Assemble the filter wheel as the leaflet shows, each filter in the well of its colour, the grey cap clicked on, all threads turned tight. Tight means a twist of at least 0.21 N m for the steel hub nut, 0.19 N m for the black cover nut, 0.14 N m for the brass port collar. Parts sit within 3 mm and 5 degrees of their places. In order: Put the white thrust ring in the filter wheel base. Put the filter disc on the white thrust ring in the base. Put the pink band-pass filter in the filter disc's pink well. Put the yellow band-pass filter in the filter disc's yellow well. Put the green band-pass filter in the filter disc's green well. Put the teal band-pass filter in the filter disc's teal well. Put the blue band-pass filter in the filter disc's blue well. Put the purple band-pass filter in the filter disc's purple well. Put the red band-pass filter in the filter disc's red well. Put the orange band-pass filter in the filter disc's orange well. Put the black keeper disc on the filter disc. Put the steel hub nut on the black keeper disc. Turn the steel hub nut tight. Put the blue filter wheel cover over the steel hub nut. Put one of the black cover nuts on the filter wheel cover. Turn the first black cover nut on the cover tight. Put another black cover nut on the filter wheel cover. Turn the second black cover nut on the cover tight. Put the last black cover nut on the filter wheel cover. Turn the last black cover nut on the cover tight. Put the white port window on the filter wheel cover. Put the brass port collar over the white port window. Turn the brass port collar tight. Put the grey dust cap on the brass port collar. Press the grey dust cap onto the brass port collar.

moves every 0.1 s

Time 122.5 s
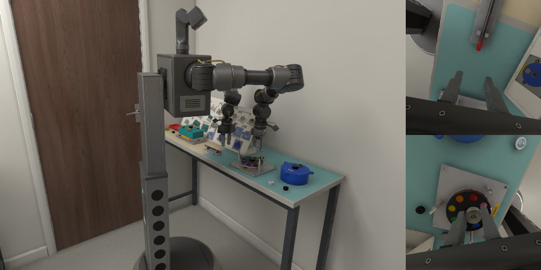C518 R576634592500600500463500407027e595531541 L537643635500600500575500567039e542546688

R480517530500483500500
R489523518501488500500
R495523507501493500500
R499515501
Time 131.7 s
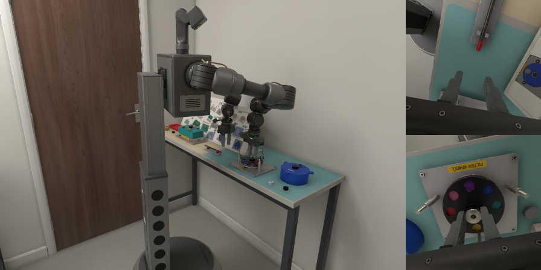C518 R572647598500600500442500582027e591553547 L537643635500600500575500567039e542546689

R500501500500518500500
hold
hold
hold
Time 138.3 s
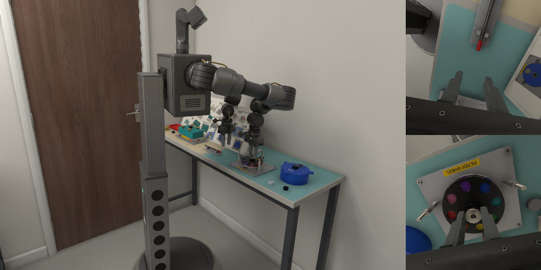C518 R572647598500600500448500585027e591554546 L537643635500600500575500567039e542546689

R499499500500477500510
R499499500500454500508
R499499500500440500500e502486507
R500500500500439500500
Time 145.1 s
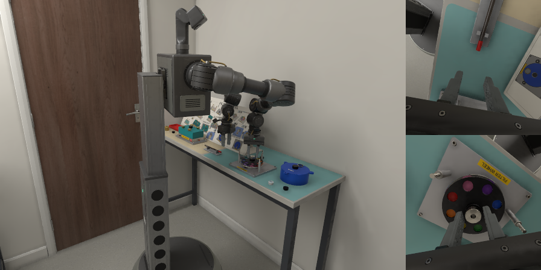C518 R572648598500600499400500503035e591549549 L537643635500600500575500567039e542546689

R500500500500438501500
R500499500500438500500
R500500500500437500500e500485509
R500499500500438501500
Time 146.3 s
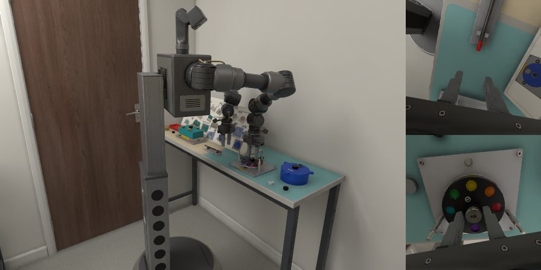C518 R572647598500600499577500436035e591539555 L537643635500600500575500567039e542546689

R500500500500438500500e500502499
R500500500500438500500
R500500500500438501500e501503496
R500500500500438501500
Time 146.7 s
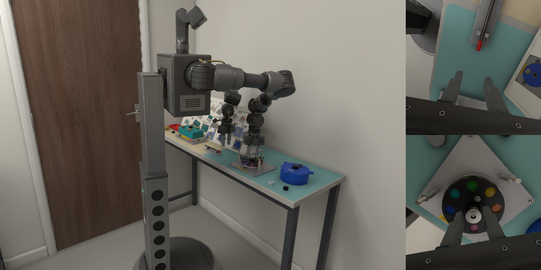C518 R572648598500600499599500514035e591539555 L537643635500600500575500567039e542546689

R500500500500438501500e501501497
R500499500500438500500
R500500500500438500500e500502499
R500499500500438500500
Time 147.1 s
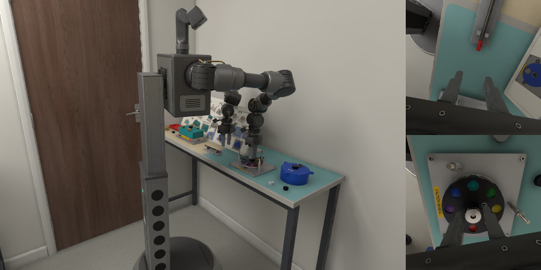C518 R572647598500600499557500582035e591539556 L537643635500600500575500567039e542546689

R500500500500438501500
R500500500500445501481
R499500500500484500500
R499500500500527500500
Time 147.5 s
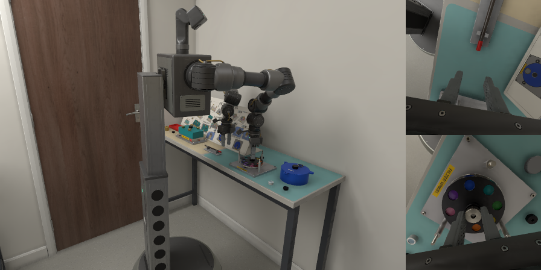C518 R572648598500600499513501599027e591536557 L537643635500600500575500567039e542546689

R499500500500555500500
R499500500500562500500
R499500500500564500500
R499500500500563499500
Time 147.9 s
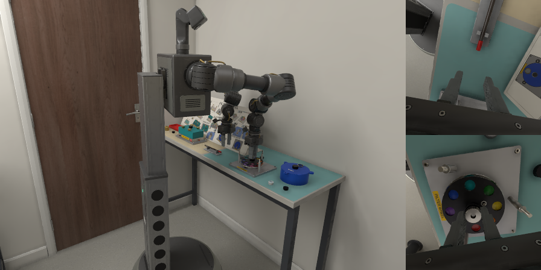C518 R572648598500600499581501559027e591542553 L537643635500600500575500567039e542546689

R499500501500562499500
R499500501500562499500
R499500501500562499500
R500500501500562499500
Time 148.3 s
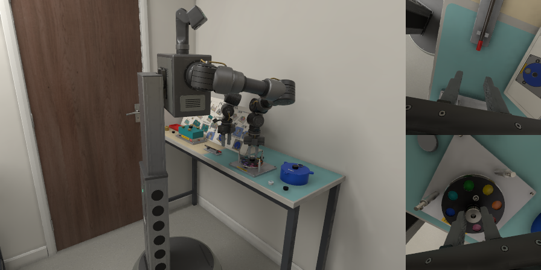C518 R572648598500600499598500481027e591548550 L537643635500600500575500567039e542546689

R500500501500562499500
R500500501500563499500e499512493
R500500501500563499500e499508496
R500500501500562499500e500501500
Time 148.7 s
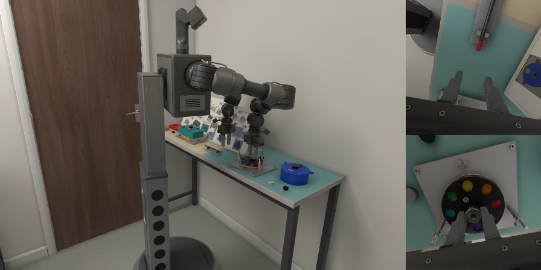C518 R572648598499600499551500414027e591553547 L537643635500600500575500567039e542546689

R500500501500562499500
R500500500500561499500e500497502
R500500500500561499500
R500500500499561499500e500497503
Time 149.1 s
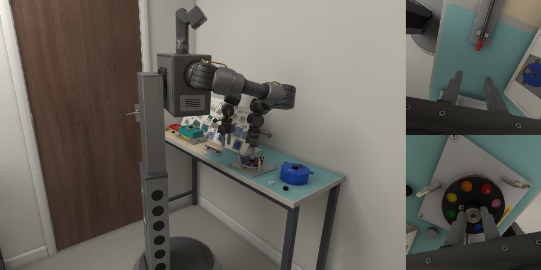C518 R572648598500600500472500404027e591553547 L537643635500600500575500567039e542546689

R500500500499563499500e500499502
R500500500500563500500e500499502
R500500500500562500500e500498502
R500500500500562500500
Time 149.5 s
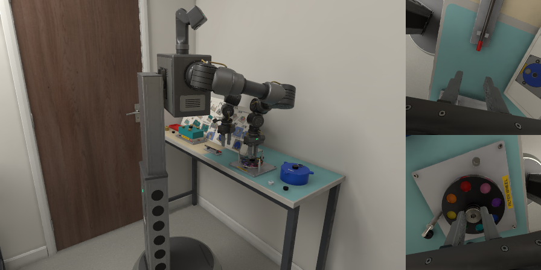C518 R572648598500600500410500456027e591552547 L537643635500600500575500567039e542546689

R500500500500562500500e500501499
R500500500500563499500e500501500
R500500500499563499500e500500501
R500500500499560499500e500498502
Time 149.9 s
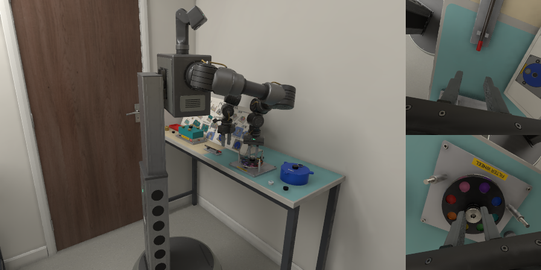C518 R572648598500600500407500536027e591553547 L537643635500600500575500567039e542546689

R499500500500547500500
R499500500500532500500
R499500500500523500500e500502499
R499500500500521500500
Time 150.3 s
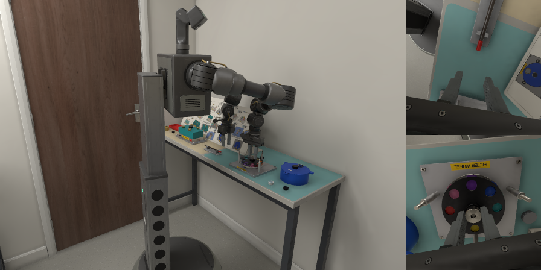C518 R572648598500600500432500573027e591553547 L537643635500600500575500567039e542546689

R499500500500520500500
R499500500500519500500
R499500500500512500500
hold
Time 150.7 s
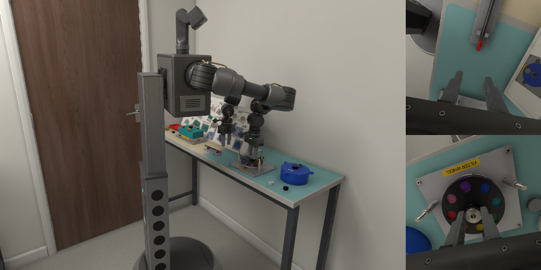C518 R572648598500600500448500586027e591555546 L537643635500600500575500567039e542546689

R499500500500501500500
hold
hold
R499500500500479500510
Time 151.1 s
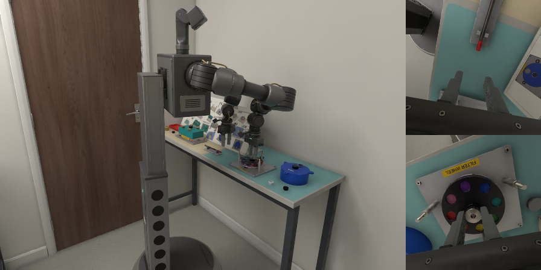C518 R572648598500600500448500585027e591555546 L537643635500600500575500567039e542546689

R499500500500458500508
R499500500500445500500e502486506
R499500500500444500500
R500499500500444500500
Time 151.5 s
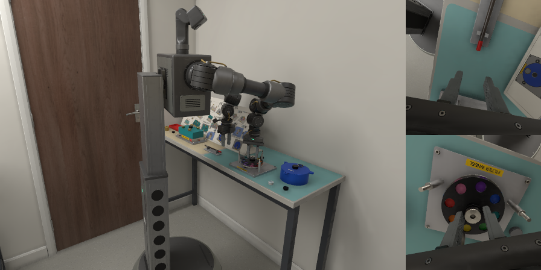C518 R572648598500600500405500531035e591551548 L537643635500600500575500567039e542546689

R500500500500444500500
R501500500500444500500e501487507
R501500500500444501500
R500499500500444501500
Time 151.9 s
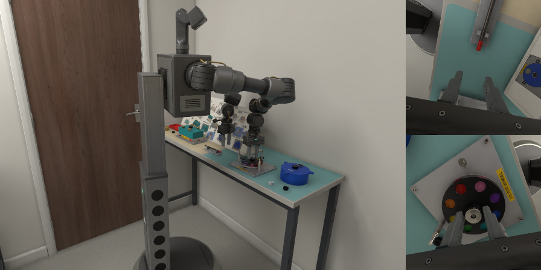C518 R572648598500600499409500458035e591546551 L537643635500600500575500567039e542546689

R499499500500444500500e500485508
R499500500500444500500
R500500500500444500500
R500500500500444501500
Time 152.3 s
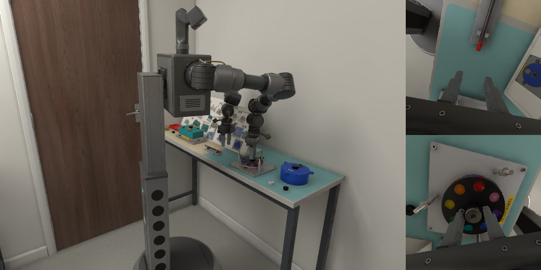C518 R572648598500600499462500408035e591541554 L537643635500600500575500567039e542546689

R500499500500444501500e500495502
R500500499500444501500
R500500500500451500481e501503496
R500500500500485500500
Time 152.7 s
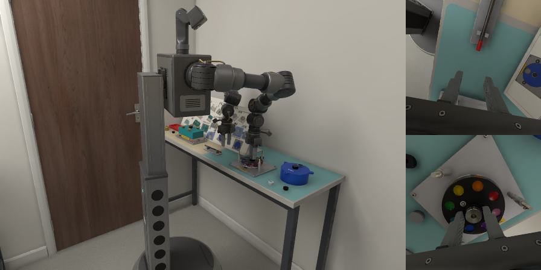C518 R572648598500600499529499404028e591540555 L537643635500600500575500567039e542546689

R500500500500525500500
R500500500500550500500
R500500500500556499500
R500500500500556499500
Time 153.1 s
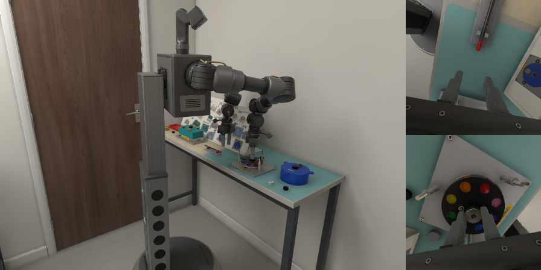C518 R572648598500600499468499405027e591545551 L537643635500600500575500567039e542546689

R500500500500557499500
R500500500500557500500e499512494
R500500500500496500500
hold
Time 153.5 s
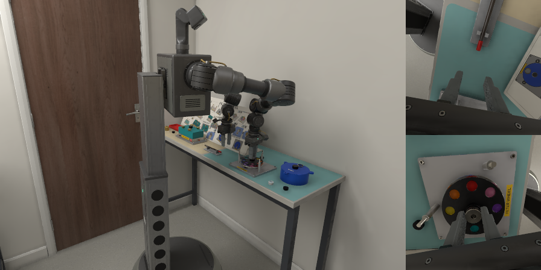C518 R572648598500600499440500420027e591549549 L537643635500600500575500567039e542546689

hold
hold
hold
R500500500500507500500
R500500500500515500500
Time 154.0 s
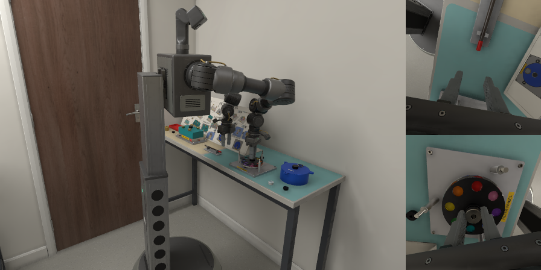C518 R572648598500600499444500417027e591548550 L537643635500600500575500567039e542546689

R500500500500520500500
R500500500500521500500
R500500500500521500500
R500500500500521500500
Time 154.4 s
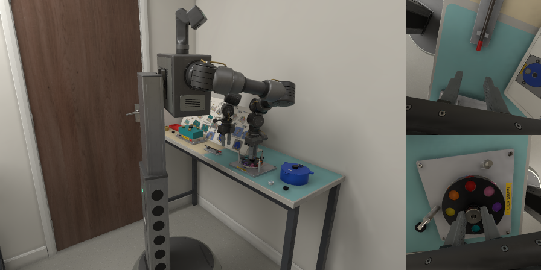C518 R572648598500600499424500434027e591550549 L537643635500600500575500567039e542546689

R500500500500516500500
R500500500500511500500
R500500500500508500500
R500500500500508500500
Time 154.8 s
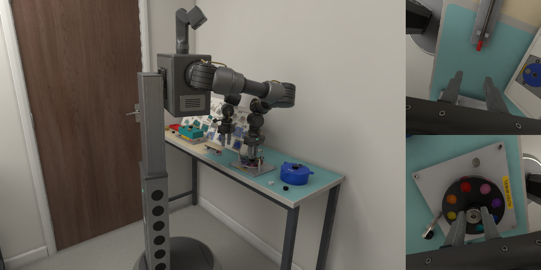C518 R572648598500600500415500448027e591551548 L537643635500600500575500567039e542546689

R500500500500508500500
R500500500500508499500
R500500500500512499500
R500500500500517500500
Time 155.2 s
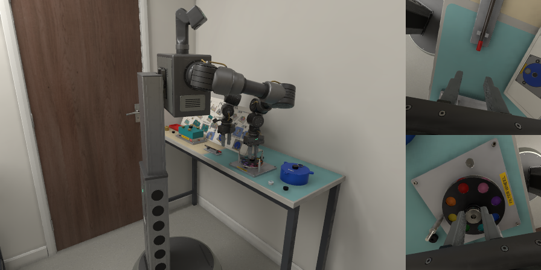C518 R572648598501600500409500458027e591552548 L537643635500600500575500567039e542546689

R500500500500520500500
R500500500500521500500
R500500500500521500500e500500501
R500500500500521500500e501495502
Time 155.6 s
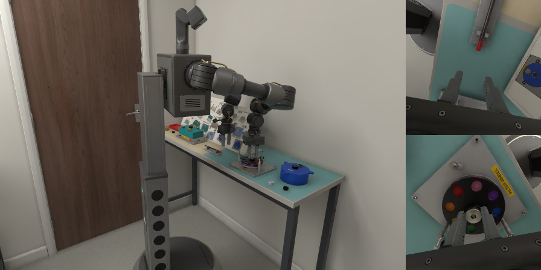C518 R572648598500600500401500484027e591553547 L537643635500600500575500567039e542546689

R500500500500521500500e501492504
R500500501500520500500
R500500500500513500500
R500500500500506500500
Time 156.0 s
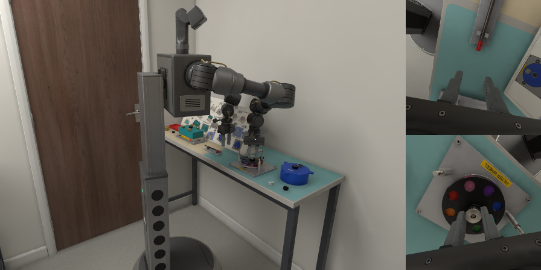C518 R572648598500600499400500508027e591552548 L537643635500600500575500567039e542546689

hold
hold
R500500500500500500510
R500500500500500500506
hold
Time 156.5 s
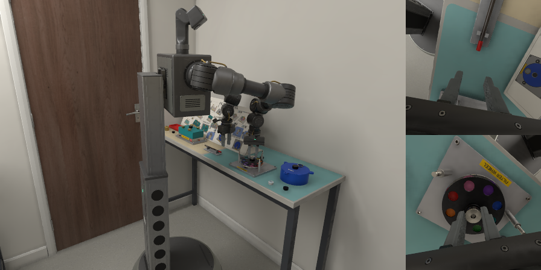C518 R572648598500600500400500509032e591552548 L537643635500600500575500567039e542546689

hold
R500499500
R499494500
R499489500500497500483
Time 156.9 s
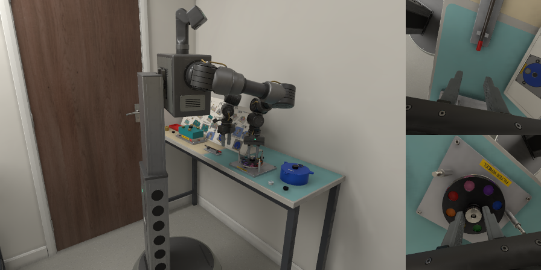C518 R572647598500600500400500509033e591552548 L537643635500600500575500567039e542546689

R500490500500478500500
R500493500500457500500
R500494500500444500500e502483506
R500496500500441500500e502481507
